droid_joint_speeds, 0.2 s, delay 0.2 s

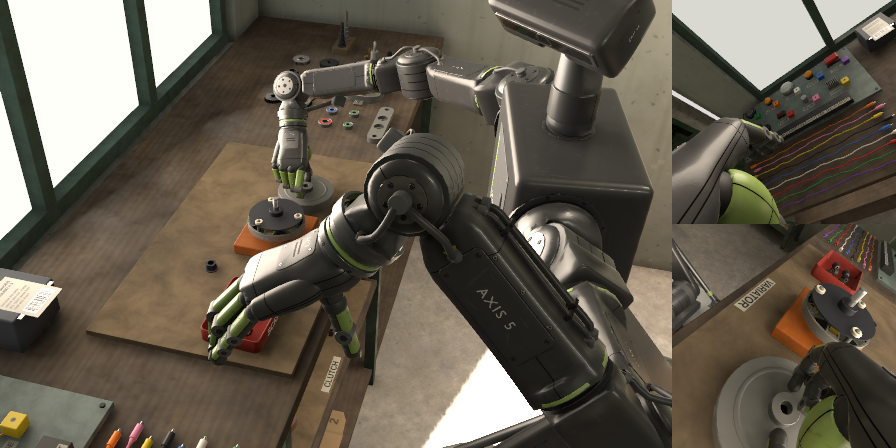R joints 65 56 -80 47 122 -88 -100, 450 -432 33, -16 0 -99, 4 100 -1, 23, tips 17 20 106, 17 73 107, 7 44 74, -10 40 66, -21 39 60. L joints 33 101 15 106 103 -97 19, 327 440 457, 0 0 -100, -100 0 0, 96, tips 15 12 123, 21 -106 124, 4 -106 125, -13 -107 122, -28 -104 102. Torso joints 399. Base. Camera 227 951 976, 9 -80 -59, -99 -12 1

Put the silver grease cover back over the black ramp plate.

[0.00, 0.00, 0.00, 0.00, 0.00, 0.00, 0.00, 0.83, 0.000, 0.013, 0.000, 0.000, -0.011, 0.000, 0.000, 0.000, 0.000, 0.000, 0.000, 0.000, 0.000, 0.000, 0.000, 0.00, 0.00, 0.00, 0.00, 0.00, 0.00, 0.00, 0.00, 0.000, 0.000, 0.000, 0.000, 0.000, 0.000, 0.000, 0.000, 0.000, 0.000, 0.000, 0.000, 0.000, 0.000, 0.000, 0.000, 0.000, 0.000, 0.00]
